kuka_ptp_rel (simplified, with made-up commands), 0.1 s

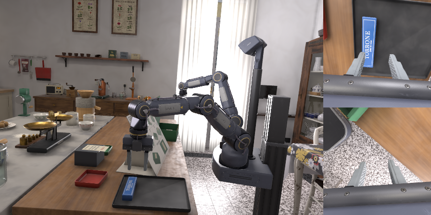R joints -7 21 -31 79 -8 75 -80, 464 -402 148, 0 0 -100, 86 -51 0, 45. L joints 37 42 -17 36 -2 88 -125, 446 653 103, -1 0 -100, -97 -24 1, 50. Torso joints 460. Base. Camera 158 1449 463, 25 -96 -15, -96 -26 6

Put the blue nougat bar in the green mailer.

R: PTP_REL {A1 0.01, A2 -0.04, A3 -0.01, A4 0.05, A5 0.00, A6 -0.03, A7 -0.02}
L: PTP_REL {A1 0.42, A2 1.85, A3 0.20, A4 -2.70, A5 0.18, A6 0.83, A7 0.16}
